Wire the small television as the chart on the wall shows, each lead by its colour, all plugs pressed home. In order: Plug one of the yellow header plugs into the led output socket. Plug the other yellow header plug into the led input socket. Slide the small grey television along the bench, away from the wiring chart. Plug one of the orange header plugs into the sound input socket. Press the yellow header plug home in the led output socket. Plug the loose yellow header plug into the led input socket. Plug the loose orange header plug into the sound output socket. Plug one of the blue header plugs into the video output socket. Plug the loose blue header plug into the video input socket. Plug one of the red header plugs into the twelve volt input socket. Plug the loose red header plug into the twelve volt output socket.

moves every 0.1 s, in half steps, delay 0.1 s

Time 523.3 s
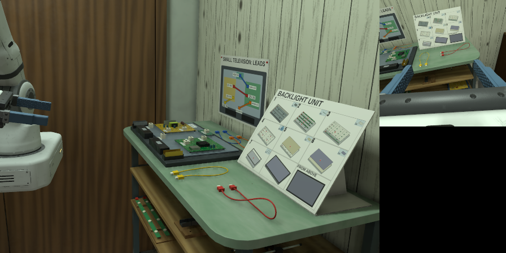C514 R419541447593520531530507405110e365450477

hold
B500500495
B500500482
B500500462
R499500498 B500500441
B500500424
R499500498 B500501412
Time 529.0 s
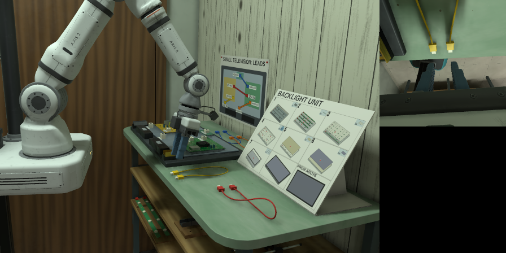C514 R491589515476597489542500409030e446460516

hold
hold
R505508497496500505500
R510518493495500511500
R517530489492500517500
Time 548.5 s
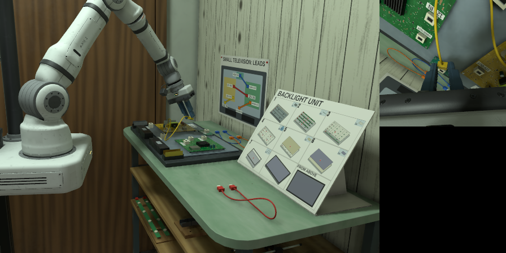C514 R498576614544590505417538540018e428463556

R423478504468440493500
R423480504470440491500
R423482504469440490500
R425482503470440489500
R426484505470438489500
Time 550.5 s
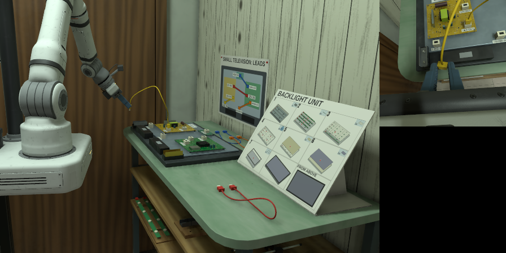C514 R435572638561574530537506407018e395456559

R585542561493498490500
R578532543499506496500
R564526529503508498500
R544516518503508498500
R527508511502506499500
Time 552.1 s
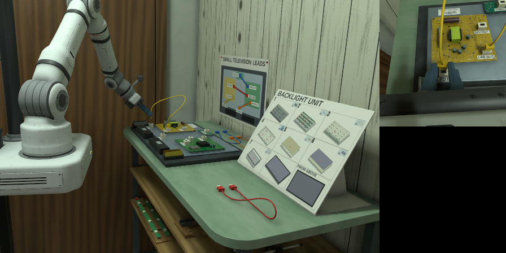C514 R456584651565571529541500409018e406470577

R498514501500484500500
R500514500500484500500
R502512499500486500500
R499512498500486500500
R497508499
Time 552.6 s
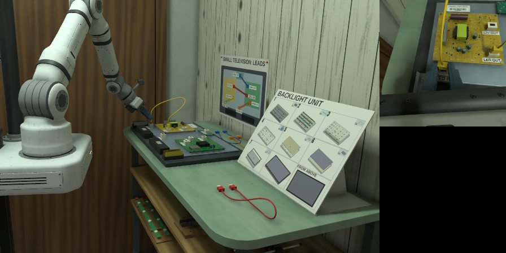C514 R456587651561570536551500414018e407471577

R499508498500496500500
R500508500
R500510500
R500510500
R500516500
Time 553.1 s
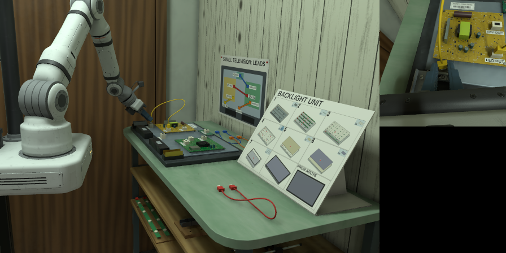C514 R456589651560570539555500417017e408471577

R500522500
R500528500
R500534500
R500536500
hold
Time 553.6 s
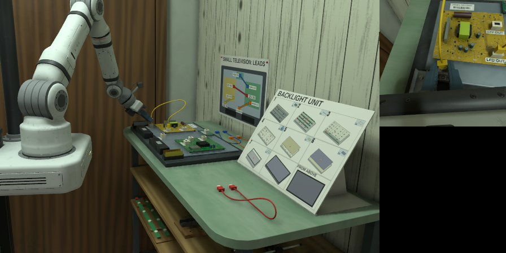C514 R456590651561568540555500416018e408473579

hold
R501510502
R501504502
R501498502
R501494502
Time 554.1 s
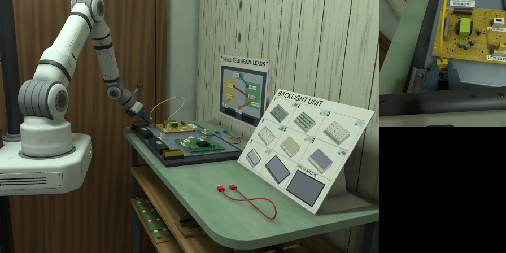C514 R456592651560570539555499416015e408473579

R501492502
hold
R500504500
R500512500
R500518500
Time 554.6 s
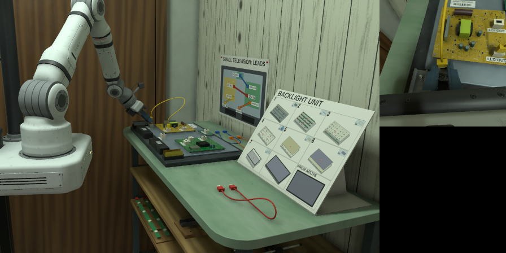C514 R456591651560570539555500417015e408473579

R500516500
R500512500
R500508500
R500506500
hold
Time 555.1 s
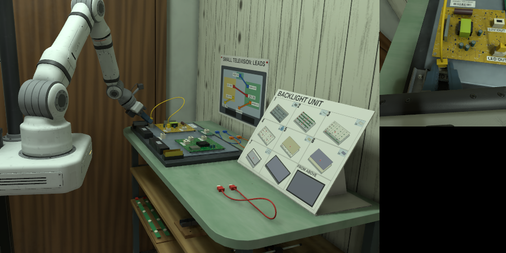C514 R456591651560570539555499416015e408473579

hold
R500486500503500501500
R497466499507500500500
R491444487514504510500
R482438474520508525500
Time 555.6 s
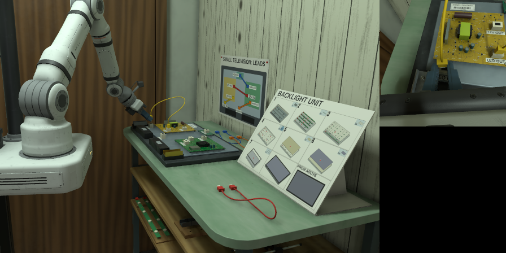C514 R455586650559569542554504416015e407469575

R477444463525512544500
R476458461526516555500
R477470463522516557500
R479476469518516555500
R480480467513518551500
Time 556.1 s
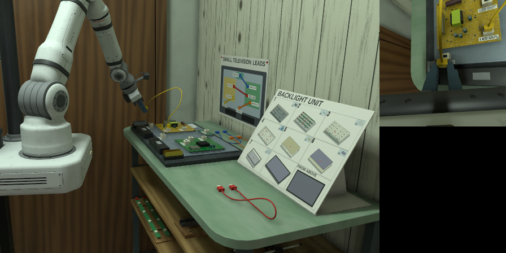C514 R450576642535579551536538415015e408458559

R480484467511518551500
R480486470509518552500
R480488467506522559500
R480492463502524564500
R481502462495524567500
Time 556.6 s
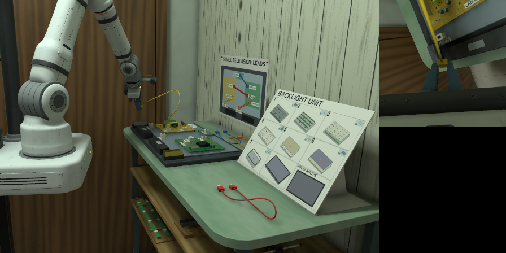C514 R444572633502584554493554416015e412453547

R484514470490524567500
R494530487483522567500
R503540505482520566500
R511544519480518562500
R514546524479514558500
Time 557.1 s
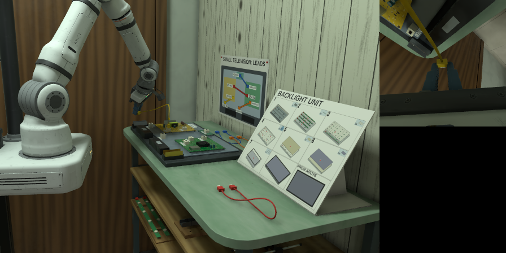C514 R443579631463580546452526416015e427462555

R514548524481510547500
R514552524485506535500
R512550521489504520500
R507546514494502509500
R503534508498500504500
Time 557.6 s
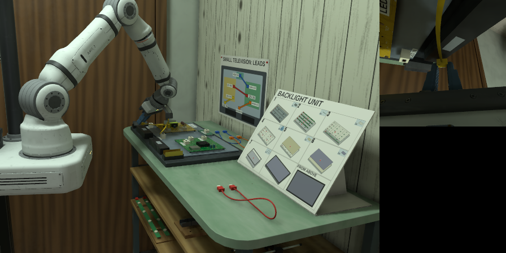C514 R447590636444573539444502417015e439476566

R501522504498500501515
R502516503
hold
hold
R501514504499500498500
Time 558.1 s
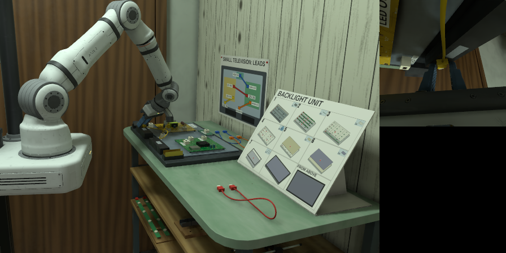C514 R447592636443572539444500417029e441479568

hold
hold
R505516504500500500500
R508516502
R512518499501502502500
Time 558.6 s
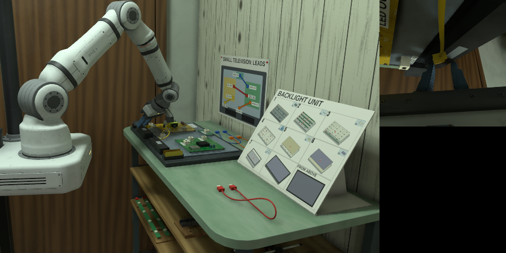C514 R447592636441571539445500416029e442480568

R515518497501502502500
R515518494
hold
hold
hold
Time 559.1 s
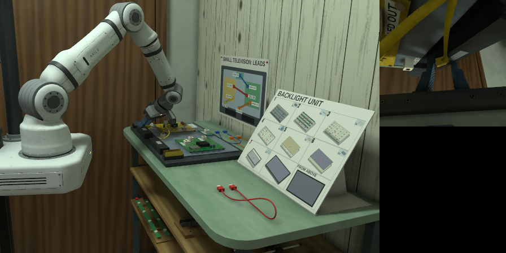C514 R449592635440569540444500417030e444481568

hold
R500504500501502497500
R503492498504504495500
R510486493509508489500
R515484487514512481500
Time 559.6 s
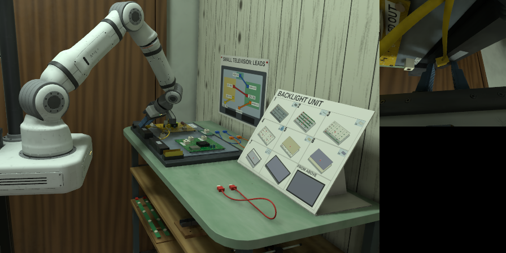C514 R450592635442569542443502418030e444480567

R520492484515516475500
R523498484516518474500
R519502485513518477500
R515502487511516480500
R509504492507510485500
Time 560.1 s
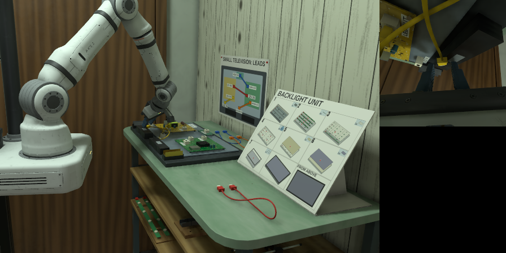C514 R455590631465573559434525429030e439471559

R507504495504504492500
hold
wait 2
R500500500500500500470
hold
hold
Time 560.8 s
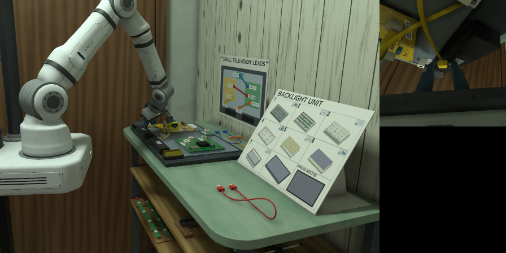C514 R456591630468573561434528431029e439470559

hold
hold
hold
R498492501501500497500
R499480503503500493500
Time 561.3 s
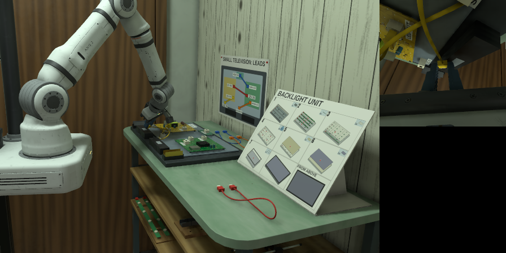C514 R456591630468573561434529431017e439470559

R499468506504496481500
R498462508503490462500
R498460511500486447500
R499462516497484439500
R498466518494480434500
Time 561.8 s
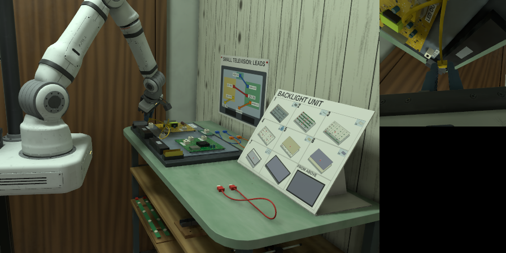C514 R455582633489579560453549426017e426461554

R499468520491480434500
R500470522488478433500
R501472523484478434500
R502476528479478434500
R500480532476480436500
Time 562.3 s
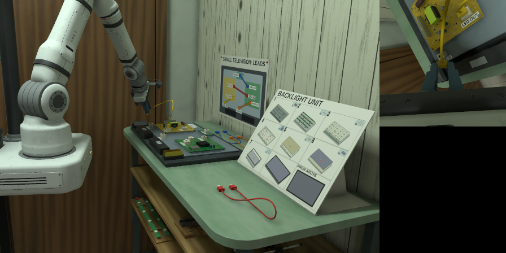C514 R455574639526582551500553415017e413456554

R500486536471480440500
R500494539468482442500
R503506539464484444500
R500518536463488450500
R500528529467492462500
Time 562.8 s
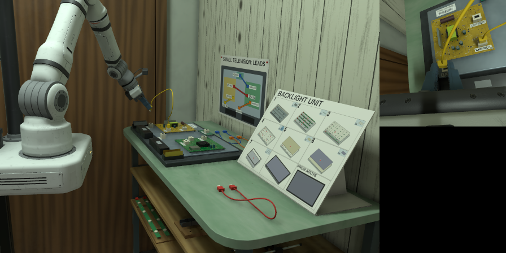C514 R455574647556574537531522408017e407460563

R502536521473494475500
R502536511483496485500
R501530504491498494500
R498518501
R500508500
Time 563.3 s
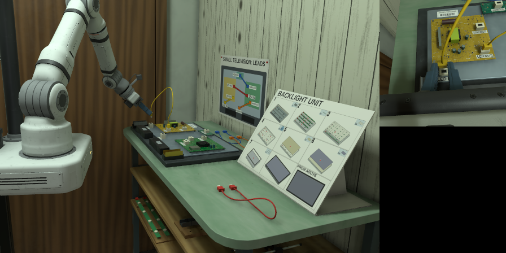C514 R455582651567570526536500407017e404470577

hold
hold
hold
hold
hold
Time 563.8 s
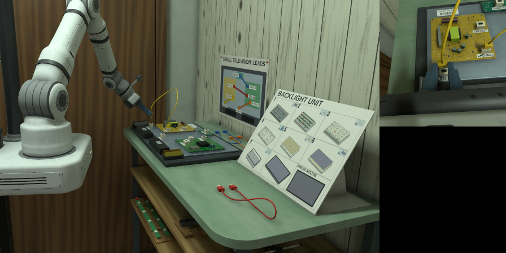C514 R456582651567570526536501407017e405470577

hold
R500508500498500501500
R500518500498500504500
R500524500498500504500
R498522501498500504500
R497518499
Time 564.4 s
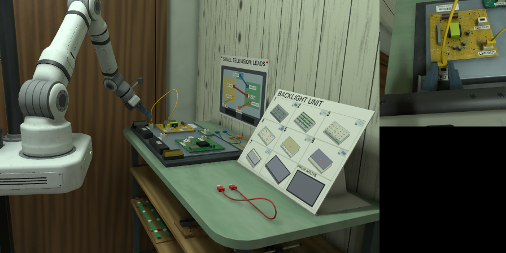C514 R456586651565572525536500407017e405472579

R500516500499500503500
R500512500
R500510500
R500512500
R500518500
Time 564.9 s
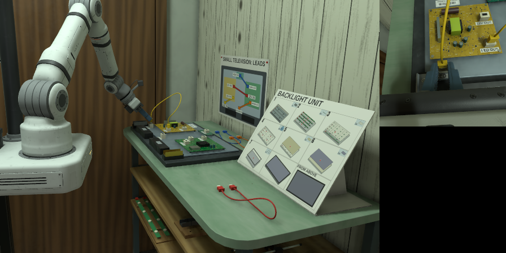C514 R455589651565572525536501407017e406473580

R500524500
R500530500
R501530502
R501524502
R501526502
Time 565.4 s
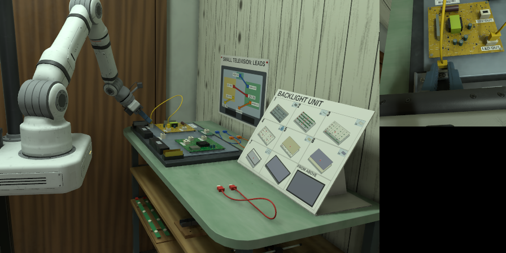C514 R455591651566571526536501407017e406475582

R501524502
R501514502
R501504502
R501498502
R501494502
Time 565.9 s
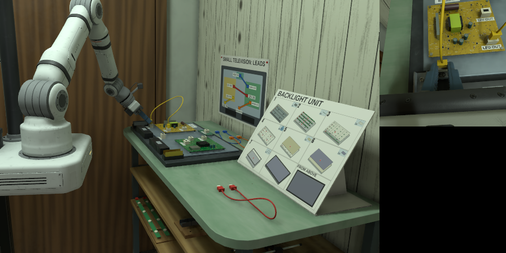C514 R455591651565572525536500407017e406475582

hold
hold
R501500502
R501506502
R501512502
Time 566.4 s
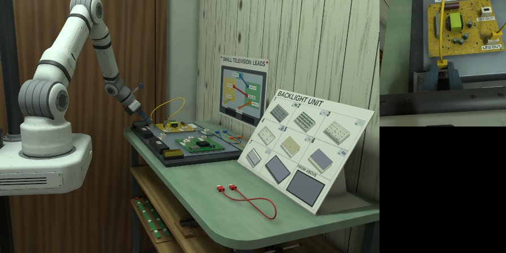C514 R455591651564573525536500407017e406475581

R500516500
R501512502
R501508502
R501506502
hold
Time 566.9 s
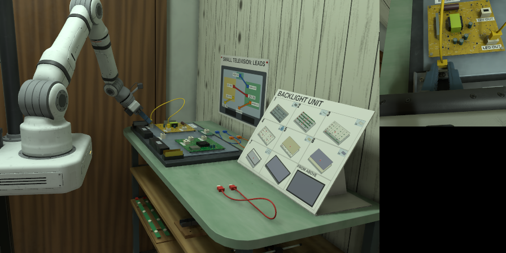C514 R455591651565572525536500407017e406475582

hold
hold
R501500502500500500500
hold
hold
hold
R500500500
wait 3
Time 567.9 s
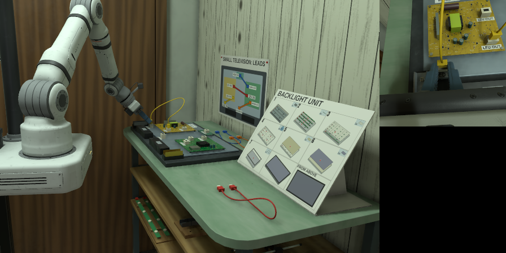C514 R455591651564572525536500407017e406475581

R500500500500500500511
hold
hold
hold
R497498499
R491490497
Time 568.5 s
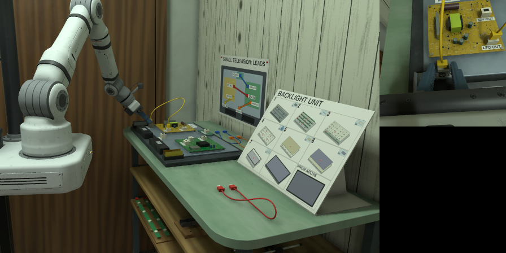C514 R455591651564572525536500407028e406475581

R483476492
R475458485
R485446481502504499497
R526444475506518501500
R571450473509534503500
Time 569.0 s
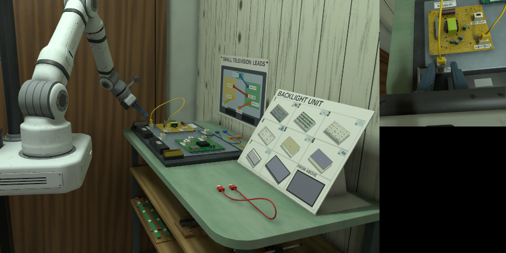C514 R453581647566572523532502405026e403468575

R600462476510546508500
R601476477508552512500
R595486479507556517500
R590492480507556522500
R587494482510556525500
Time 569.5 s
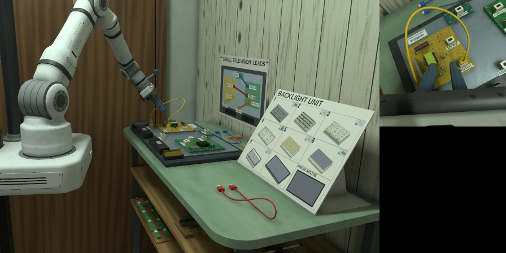C514 R475575641563577502491510401025e413469573

R584496484514554527500
R582498485517552532500
R581500484519550535500
R579504485520548537500
R578506486524544539500
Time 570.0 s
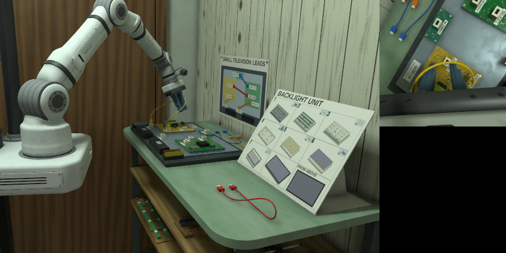C514 R496575637537592490445513417025e429476574

R580506486527540540500
R587504482530538540500
R594504482534534540500
R591512481537532540500
R593518480540528538500
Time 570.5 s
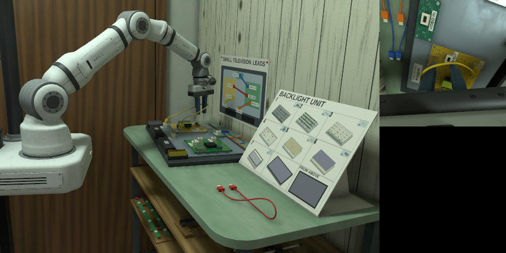C514 R519577633498599511417505445025e454490567

R596522478543526534500
R596528478541524528500
R590532480536520521500
R571538483526514514500
R548540489516508506500
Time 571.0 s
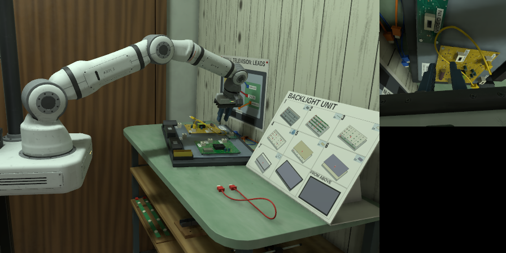C514 R541585628481588543408499461025e473511558

R525532495
R512522497
hold
hold
R500500500
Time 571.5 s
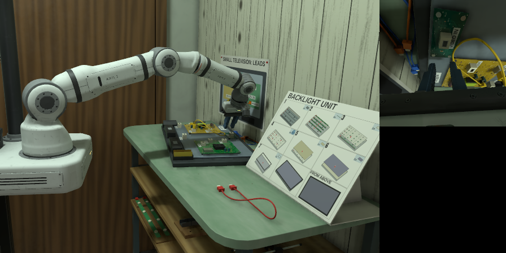C514 R545590627481587546407500463025e476517557

hold
hold
hold
hold
hold
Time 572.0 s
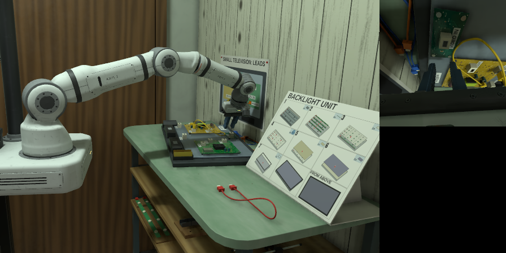C514 R545590627482587546407500463025e476517557

R500498500500500500475
R501486502499498496500
R505476504498492487500
R508474509491478470500
R513482513483462454500
R515492514477452448500
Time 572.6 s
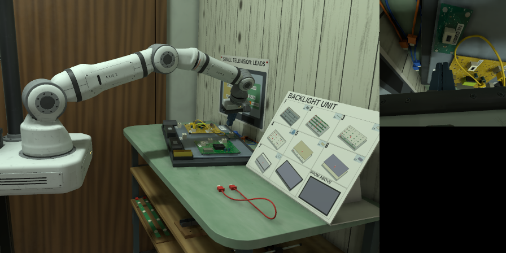C514 R546586628487590543410508457000e474514558

R516498513474450448500
R515506511473448450500
R514510510472446452500
R513514508470444455500
R512518507469444458500
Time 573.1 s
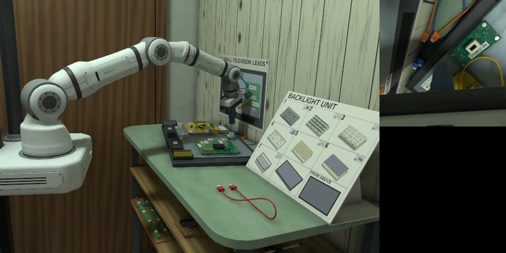C514 R550587631518596520452526416000e466508566

R512520507467442462500
R511520505468442464500
R511522505469446468500
R509526503472452473500
R509534506482470484500
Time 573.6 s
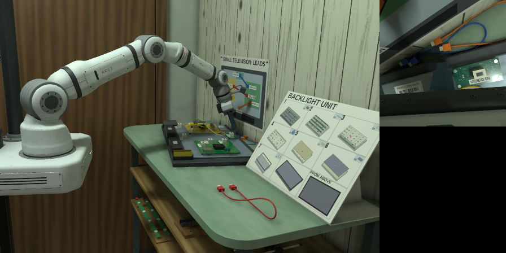C514 R553592632541591508504507400000e462508571

R506540505491486494500
R507534503
R503522501
R496510501
R489510502
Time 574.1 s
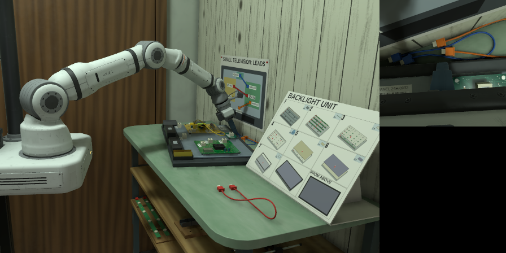C514 R554599633544589507515500401000e463512573

R482510505499498503500
R476510507499496503500
R470510509499496503500
R467510508499496503500
R465510509499496503500
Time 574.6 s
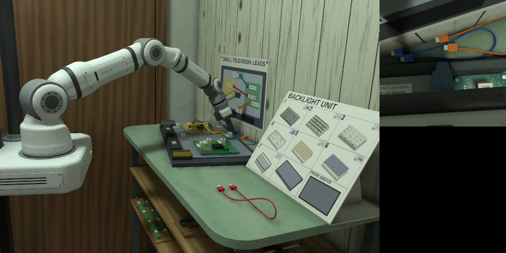C514 R551599635545589508517500401000e461508573

R464510510499496503500
R462510512499494503500
R462510509
R462510509499496503500
R462510509499496503500
